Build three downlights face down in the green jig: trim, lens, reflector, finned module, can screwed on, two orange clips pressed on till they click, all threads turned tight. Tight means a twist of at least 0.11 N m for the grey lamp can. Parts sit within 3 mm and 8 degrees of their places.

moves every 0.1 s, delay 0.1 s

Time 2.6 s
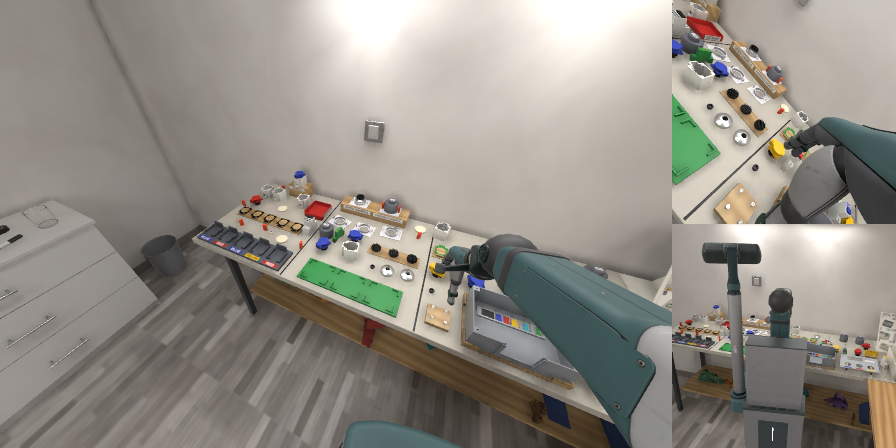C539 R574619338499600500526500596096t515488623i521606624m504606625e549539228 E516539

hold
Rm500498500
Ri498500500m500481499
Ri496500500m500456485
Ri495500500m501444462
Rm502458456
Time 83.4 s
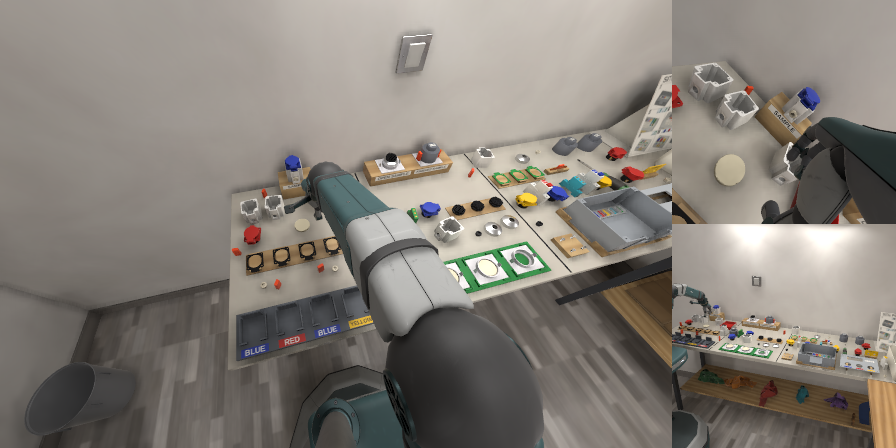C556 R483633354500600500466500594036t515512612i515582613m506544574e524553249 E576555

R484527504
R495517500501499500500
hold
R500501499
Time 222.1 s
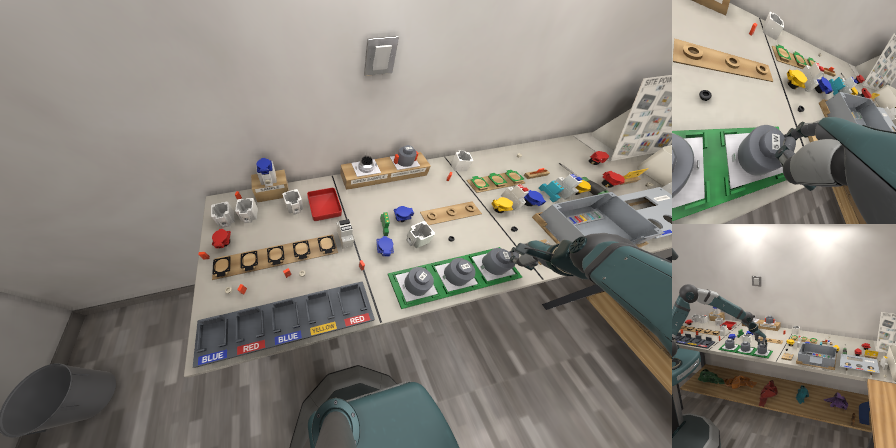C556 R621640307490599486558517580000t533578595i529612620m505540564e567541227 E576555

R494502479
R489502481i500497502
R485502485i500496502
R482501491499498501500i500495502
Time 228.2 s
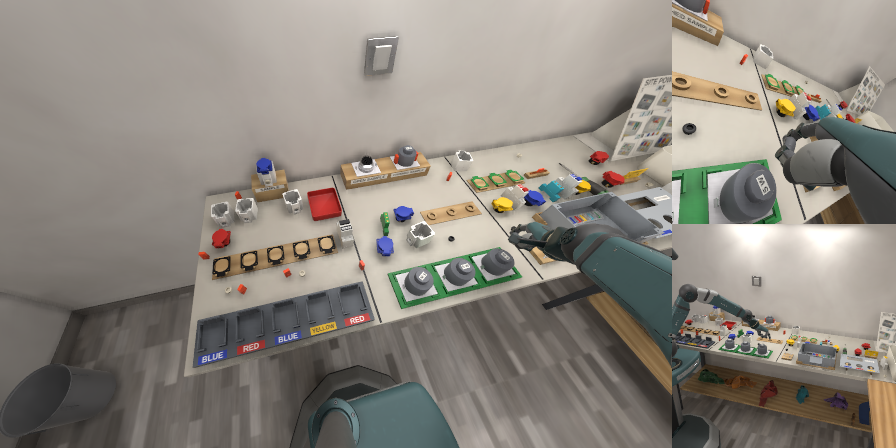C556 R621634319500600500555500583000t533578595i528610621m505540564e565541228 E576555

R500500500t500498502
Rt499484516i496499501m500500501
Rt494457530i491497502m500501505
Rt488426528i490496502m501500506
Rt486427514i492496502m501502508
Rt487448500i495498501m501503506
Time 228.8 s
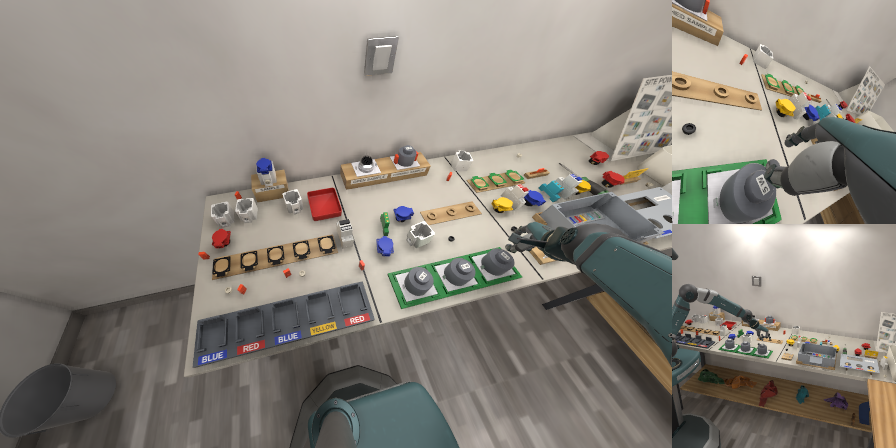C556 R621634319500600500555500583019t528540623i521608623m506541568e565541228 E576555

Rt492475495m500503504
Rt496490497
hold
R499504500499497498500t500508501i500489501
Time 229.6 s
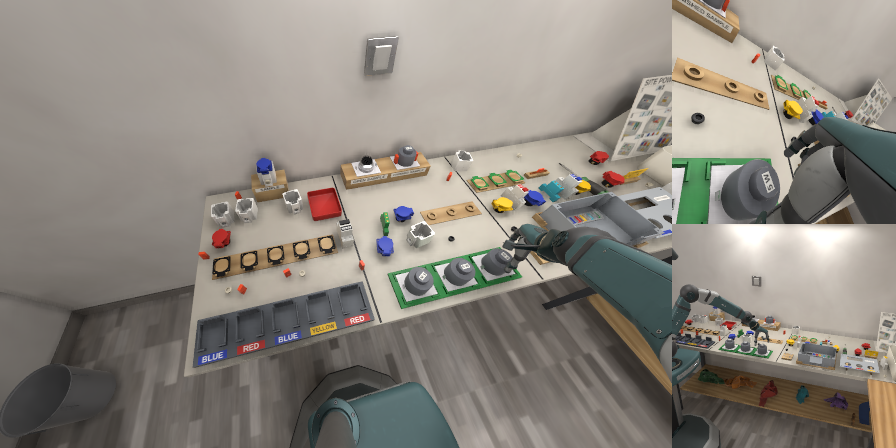C556 R621639320509599495542500591057t516497624i515595625m506544574e566542231 E576555

R496519501496485489500t499500500i499500500m500499500
R497515501497488492500t500505501i500496501m500500499
R498508500499494496500t500509501i500492501m500500497
Rt501513501i501487501m500500497
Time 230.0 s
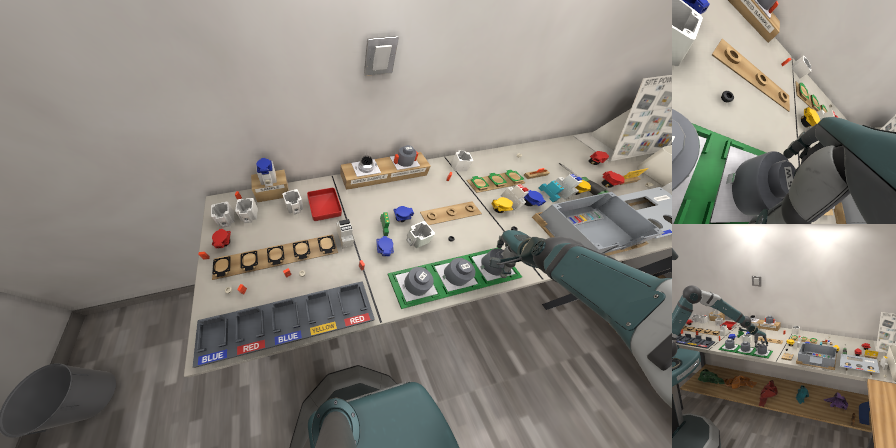C556 R620646320523597494525500597053t515500625i515593626m506543574e567544233 E576555

Rt500510500m500500497
Rt500493499i500508499m500500503
Rt500497499i500504499m500500502
Rt500504500i500498500m500500499
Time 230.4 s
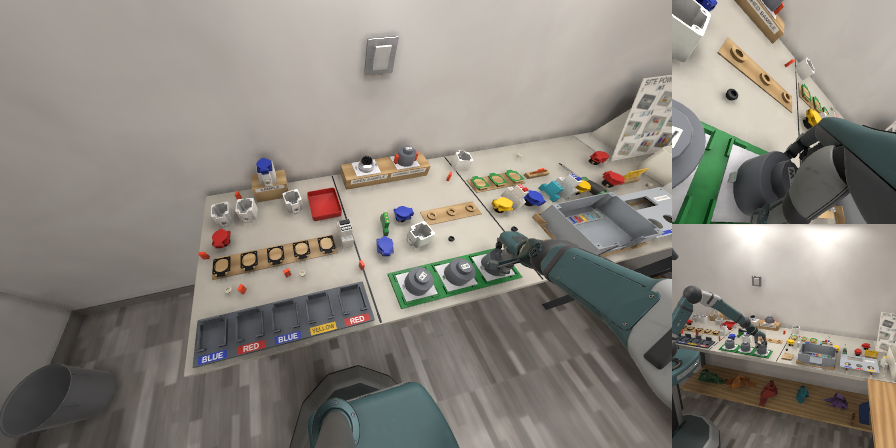C556 R620647320523597494525500597044t516506625i516587627m506543571e567543233 E576555

Rt500511500i500489500
Rt500511500i500489500m500500497
Rt500497499i500505499m500500503
Rt500502500i500500499m500500502
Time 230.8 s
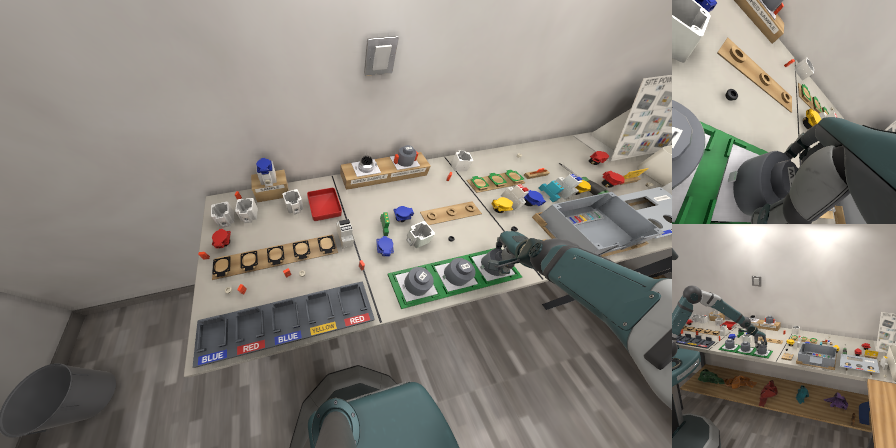C556 R620646320523597494525500597042t515508625i515586626m506543570e567543233 E576555

Rt500508500i500494500m500500499
R501499500501503502500t500511500i500490500
R502499500502509506500t500513499i500488500m500500497
R502500500503514510500m500500497
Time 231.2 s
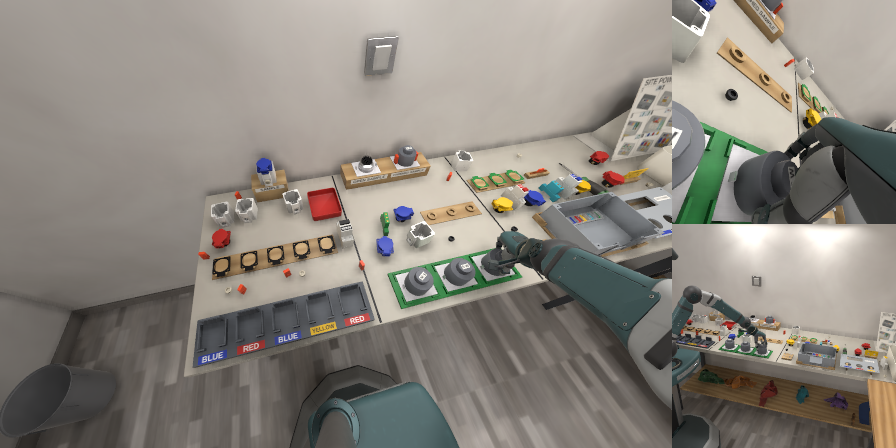C556 R620646320522597494526500597042t515508625i515586626m506543570e567543233 E576555

R502500500504515511500m500500497
R503500500505516510500t502512499m500500497
R503500499505516510500m500500497
R503500499506516509500
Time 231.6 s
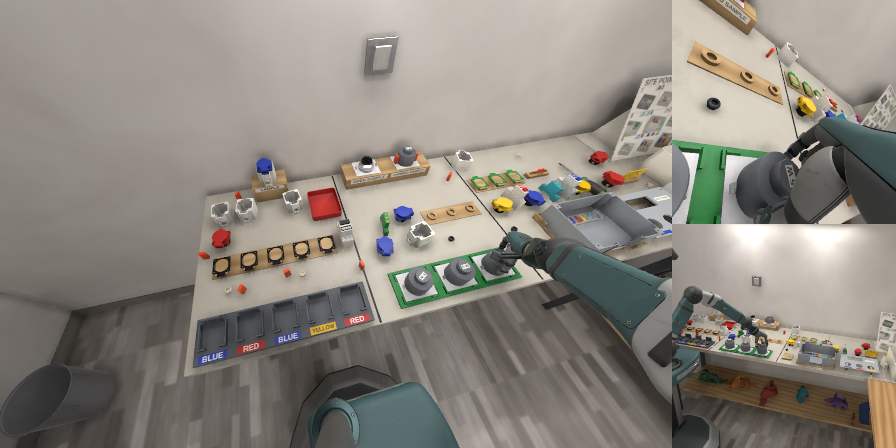C556 R620646320507600497545500589041t513508625i515586626m506544567e568544233 E576555

R502500498506515509500t504513500m500501497
R502500498507516509500
R502501498507516509500
R502501498508516508500
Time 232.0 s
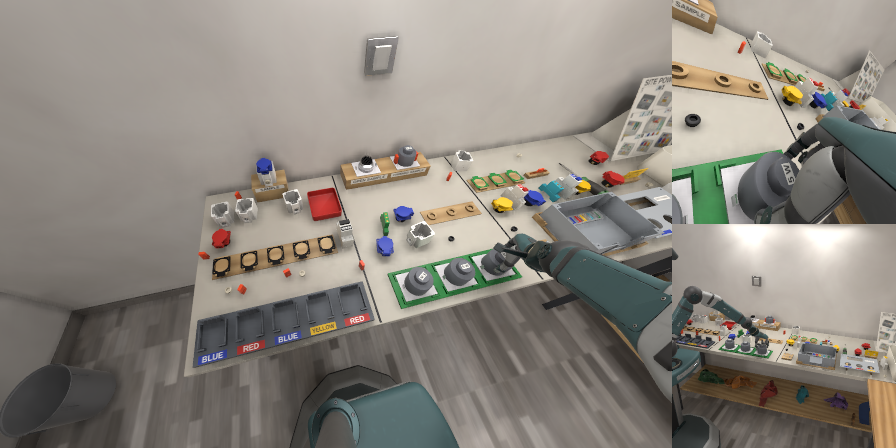C556 R620646320494600505563500577042t512508624i515585626m506544564e568544232 E576555

R503501497508515508500
R503501497509515507500t505512499
R502501497510515507500
R502500497508512506500t503506500i500495500
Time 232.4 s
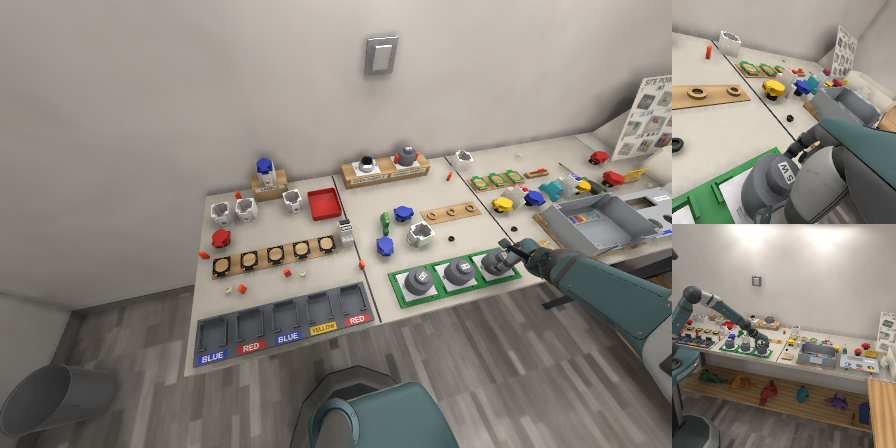C556 R620647320485597519579500562041t513509625i515585626m506545563e568543231 E576555

R502500498t500500501i499500500
R502500499501502501500t500497500i500502500
Rt500496500i500504500
Rt501493500i500507500m500499503
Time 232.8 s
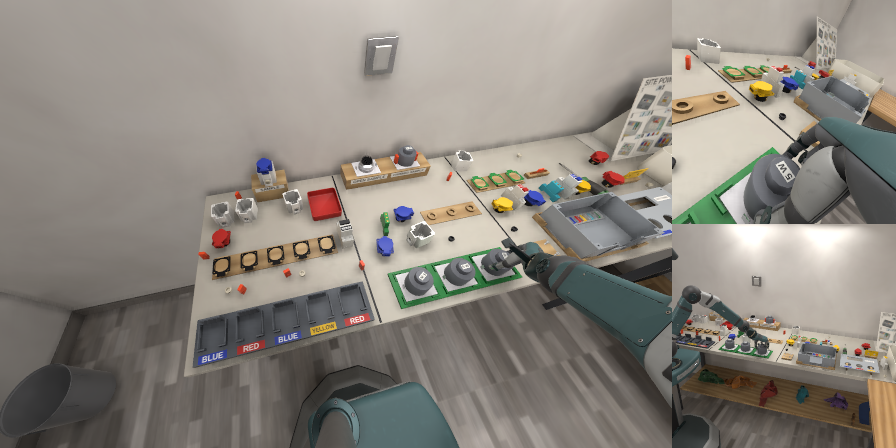C556 R620647320483595527585500553043t512507625i515587626m506545563e568543231 E576555

Rt502493500m500500506
Rt502495500m500498507
Rm500500506
Rm500500505
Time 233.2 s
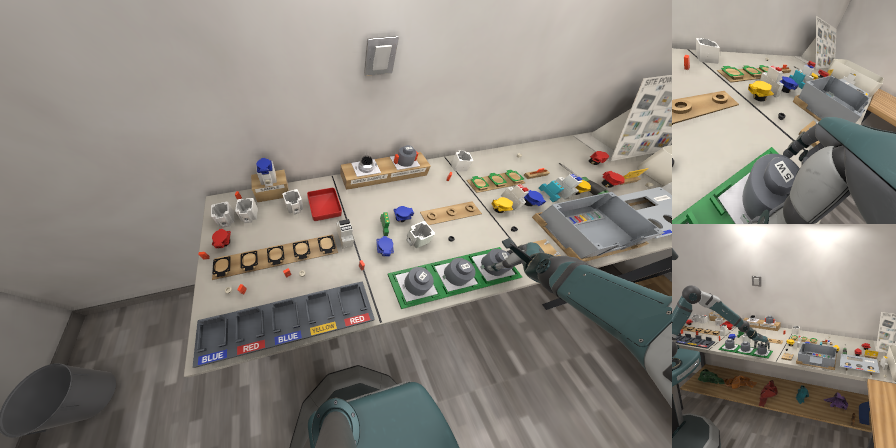C556 R621647320483595527585500553053t514500625i515593626m506544568e568543231 E576555

hold
Ri500501500
Rm500500502
Rm500500503
R500495500
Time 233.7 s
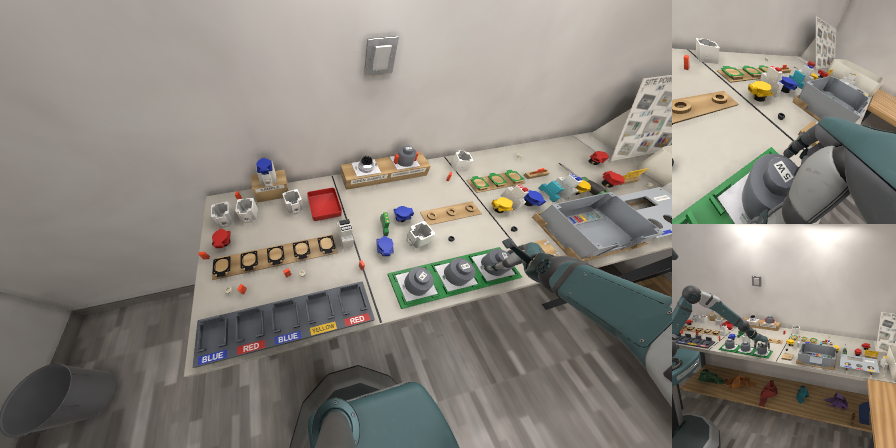C556 R621646320483595527585500553054t515500625i515594626m506543573e568543230 E576555

R500485500
R500475500499498499500
R499469500496494497500m500500499
R494472500493490496500
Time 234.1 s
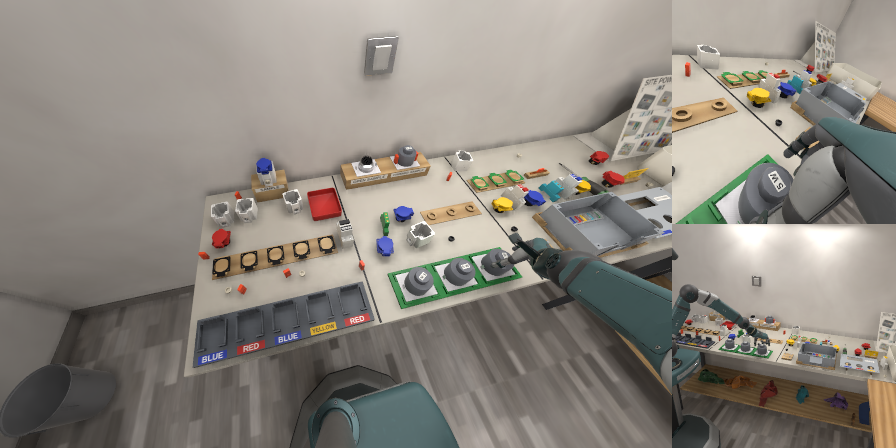C556 R621640319483595526584500555054t515499625i515594626m506543575e566541228 E576555

R487479500492486494500
R480488498492485494500
R477495496493484493500
R476499496493484493500
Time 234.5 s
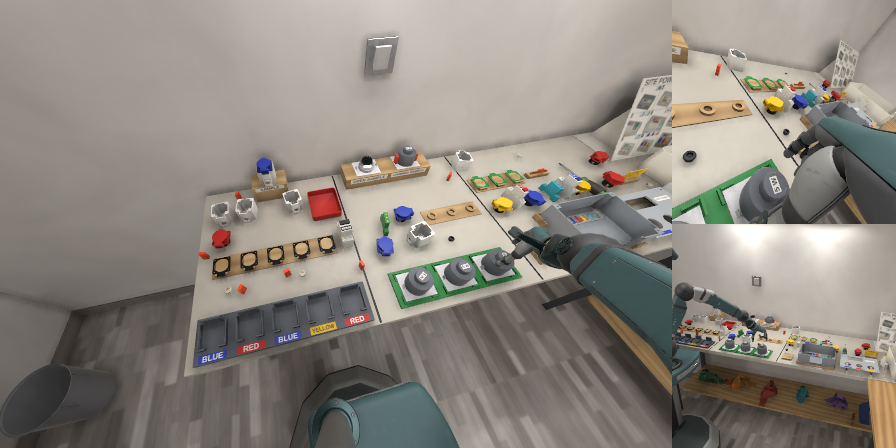C556 R615632318488598513572500570054t515499625i515594626m506543574e563538224 E576555

R474500496494483493500
R474499496494483493500
R474500495495483493500
R475500496495483493500
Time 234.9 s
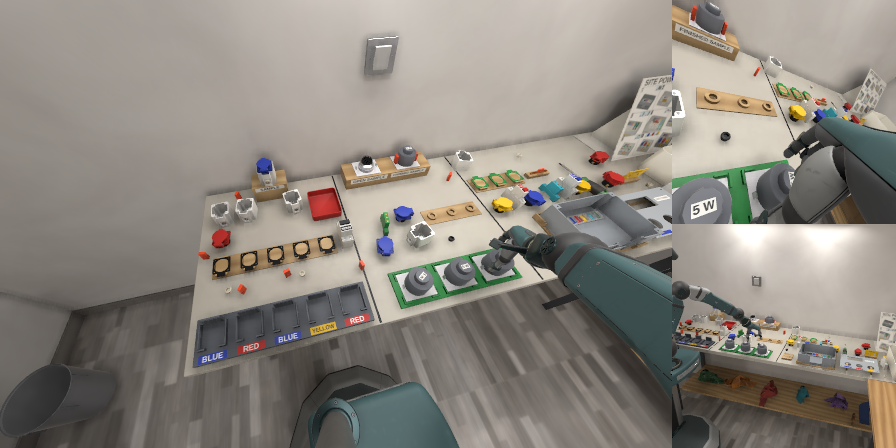C556 R606632316497600502553500585054t515499625i515594626m506543574e558537221 E576555

R474500496496483492500
R474500495496483492500
R474500495497483492500
R477504496497484492500
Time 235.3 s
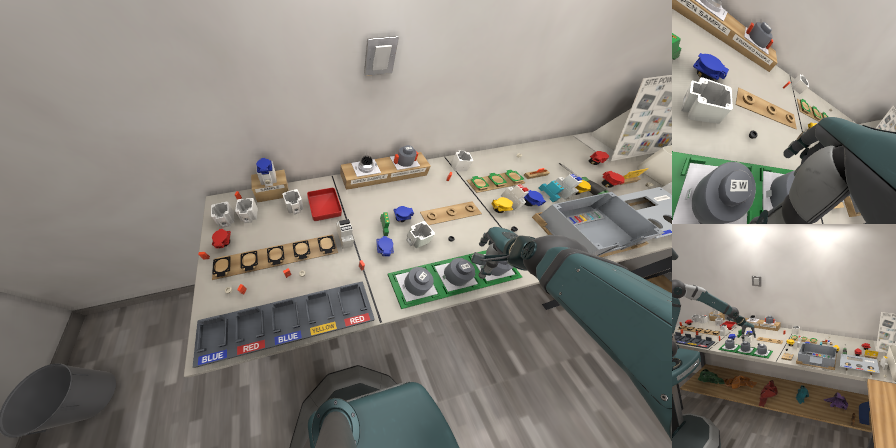C556 R596632313509600497531500595054t515499625i515594626m506543574e554535218 E576555

R481511497498484491500
R487519498498485491500
R492526499499488492500
R496528500499492494500
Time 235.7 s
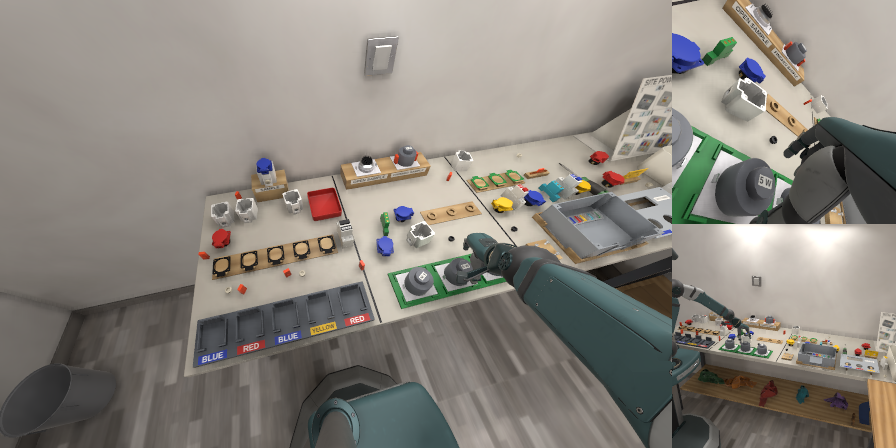C556 R590637312522597498510500600054t515499625i515594626m506543574e552534217 E576555

R499525500
R499517500500499499500
hold
hold
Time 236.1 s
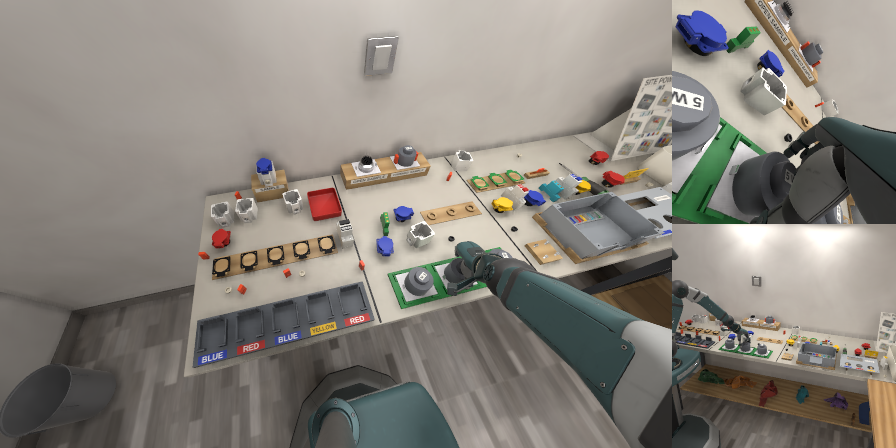C556 R590646312526597499504500600054t515499625i515594626m506543574e554536222 E576555

hold
Rt500504500i500498500
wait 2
Rt500503500i500498500
Rt500504500
hold
Rt500503500i500498500
Rt500503500
Rt500499500i500498499
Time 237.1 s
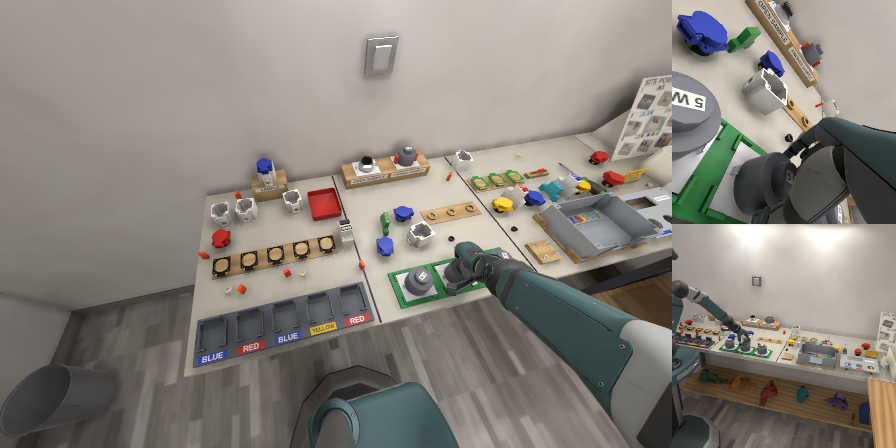C556 R590646312526597499504500600045t515506625i515590626m506543574e554536222 E576555

hold
Ri500497500
Ri500495500
Rt500499500i500495500
Rt500501500i500499500
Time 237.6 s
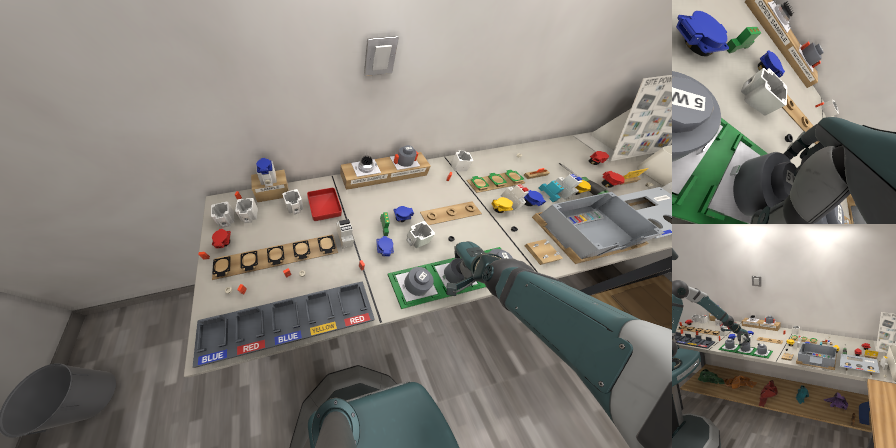C556 R590646312526597499504500600044t515505625i515586625m506543574e554536222 E576555

Rt500507500i500495500m500500498
Rt501512500i501489500m500500497
R501500499500503502500t501513500i501487500m500500497
R502500500501509507500t501513499i501486499m500500497
R502500500501513510500m500500497
